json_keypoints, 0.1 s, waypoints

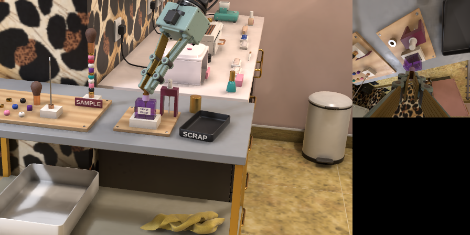R 673 -679 929, 35 54 -77, -84 54 0, 11. Camera 340 844 1424, 15 -92 -35, -98 -18 4
{"arm": {"points": [631.3, -744.1, 1021.1, 686.1, -687.5, 929.3, 660.3, -670.9, 929.3]}}

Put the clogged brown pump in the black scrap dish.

{"arm": {"points": [631.6, -743.7, 1033.1, 681.8, -684.7, 940.9, 664.7, -673.7, 940.9]}}
